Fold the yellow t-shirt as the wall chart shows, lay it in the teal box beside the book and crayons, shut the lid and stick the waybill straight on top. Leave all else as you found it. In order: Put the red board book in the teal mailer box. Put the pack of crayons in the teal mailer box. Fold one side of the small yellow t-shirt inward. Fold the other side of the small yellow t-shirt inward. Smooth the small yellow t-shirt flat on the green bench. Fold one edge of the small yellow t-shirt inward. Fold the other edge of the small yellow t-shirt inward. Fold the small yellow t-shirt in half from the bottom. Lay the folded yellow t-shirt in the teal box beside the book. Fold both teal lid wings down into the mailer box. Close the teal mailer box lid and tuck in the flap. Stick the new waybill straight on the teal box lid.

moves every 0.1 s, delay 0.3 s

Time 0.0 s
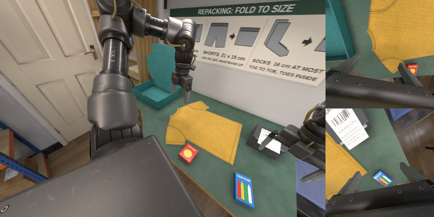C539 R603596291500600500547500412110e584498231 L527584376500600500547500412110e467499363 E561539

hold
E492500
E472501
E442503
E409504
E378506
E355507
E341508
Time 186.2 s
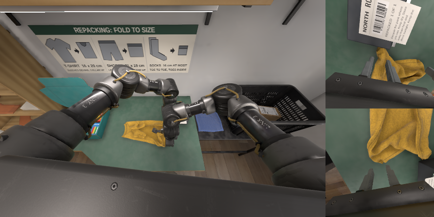C554 R512677309500600507502493600035e566583318 L513674353500600500498500400034e465571332 E506554

R498511505498500500500 L502514495
R498511504 L501514496
R498511503499500500500 L501514496
R498511501 L500513498
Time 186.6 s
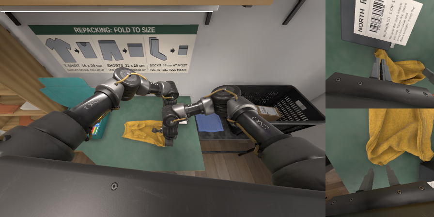C554 R511679310500600505502495600035e566584317 L513678351500600500498500400000e466574331 E506554

R499512501 L500514498
R500513501 L500514499
R500514500 L500515499
R500514500 L501515500
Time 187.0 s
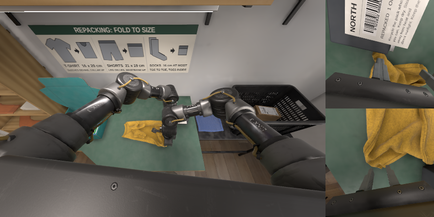C554 R511684311500600504502496600035e565587316 L513683350500600500498500400000e468578329 E506554

R500513500 L500513500
R500511500500500500500 L500510500
R500509499 L499508500
R500506500 L500506500
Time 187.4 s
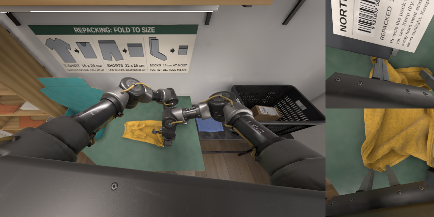C554 R511689311500600504502496600035e564590314 L513689350500600500498500400000e469582327 E506554

R499504500 L500505500
hold
hold
R500502501500500500496
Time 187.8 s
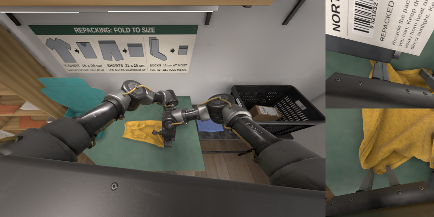C554 R511692311500600504502496600035e564592314 L513691350500600500498500400000e471585326 E506554

hold
hold
hold
R500502501500500500496
R500502502
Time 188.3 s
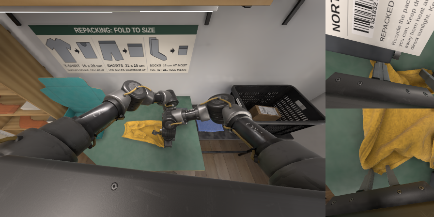C554 R511692311500600503502497600031e564592314 L513691350500600500498500400000e471585326 E506554

R500502502500500500497
hold
R500502502500501500497
hold
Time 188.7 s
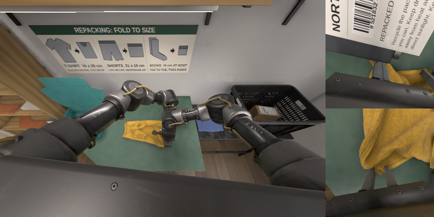C554 R510692311500600503502497600027e564592314 L513691350500600500498500400000e471585326 E506554

R500502502500500500497
hold
R500502502
hold
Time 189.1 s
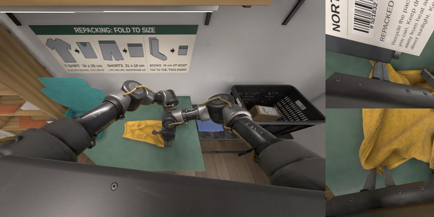C554 R510692312499600503502497600021e564592314 L513691350500600500498500400000e471585326 E506554

R500502502500501500497
hold
hold
hold
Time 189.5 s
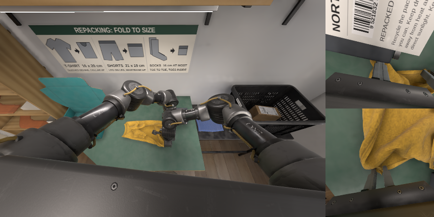C554 R510692312499600503502497600016e564592314 L513691350500600500498500400000e471585326 E506554

R500502502500500500497
hold
hold
hold
R501502502500500499493
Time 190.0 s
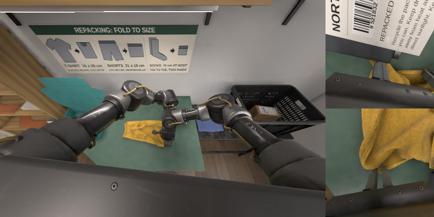C554 R510692312499600503502497600014e564592314 L513691350500600500498500400000e471585326 E506554

R500502503500500499493
hold
R500502503
hold
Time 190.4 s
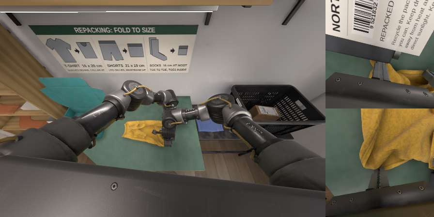C554 R510692312500600503502497600004e564592314 L513691350500600500498500400000e471585326 E506554

hold
R501502502500500500495
hold
hold
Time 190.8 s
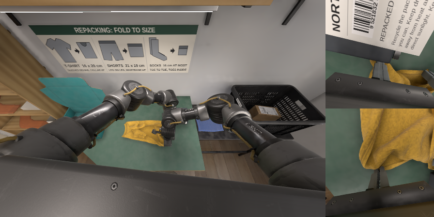C554 R510692313500600503502497600004e563592314 L513691350500600500498500400000e471585326 E506554

R502496500
R504490498
R505487496e506490505
R506488495500500500500
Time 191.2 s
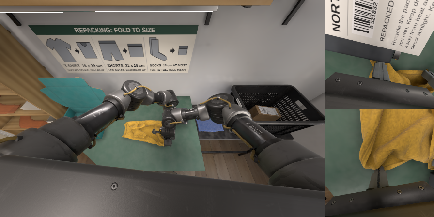C554 R511692313500600503502497600003e564592314 L513691350500600500498500400000e471585326 E506554

R506493494
R507496494501500500500
R507499493
R508499491502500500500
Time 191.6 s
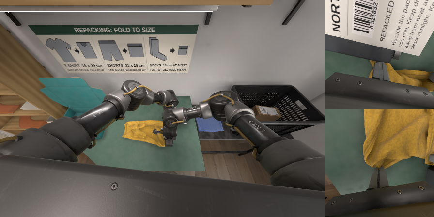C554 R512687311500600503502497600003e566589315 L513691350500600500498500400000e471585326 E506554

R508499490502500501500
R509499489503500501500
R510500488503500500500
R509501488503500500500
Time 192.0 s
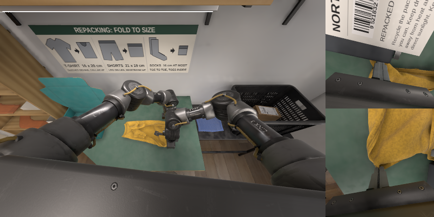C554 R515687307499600506502494600003e569589315 L513691350500600500498500400000e471585326 E506554

R506501491502500500500
R503500496
hold
hold
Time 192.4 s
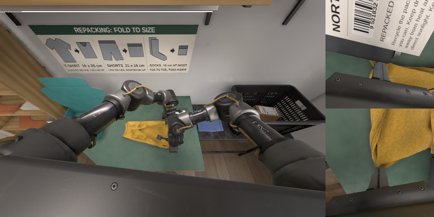C554 R518687303499600510502490600003e571590315 L513691350500600500498500400000e471585326 E506554

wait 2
L500503500
L499496500
L499488500
L498481501
L498478500
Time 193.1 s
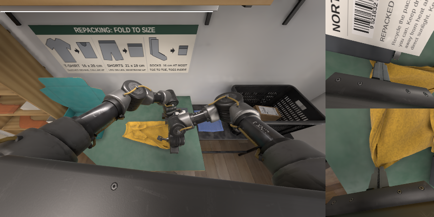C554 R519686303499599510502490599003e572591314 L513691350500600500498500400000e471585326 E506554

L498479499
L496481499500500500510e491483508
L494482499500499500507
L491483499501498500509
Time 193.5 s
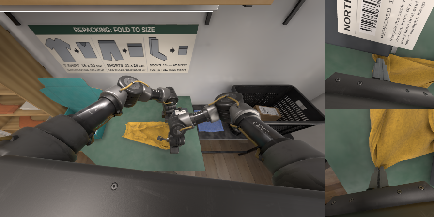C554 R519686302499600510502490600003e571591314 L513685349500600500498500400000e467580329 E506554

L487483498502495500500
L482483496504493500505
R499498502 L476484495505490500500
R498495505498500500500 L473484494505489500505
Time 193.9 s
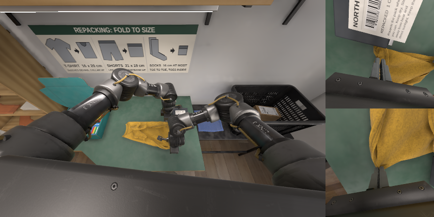C554 R518686302499600510502490599003e571591314 L511678349500600501499501400007e463574332 E506554

R497492510496500499500 L470485493506487500500
R496490514495500499500 L468486493506487500504e467490505
R496490516494500499500 L466487492506486499500e466490504
R496491516493500500500 L464487492506485499504
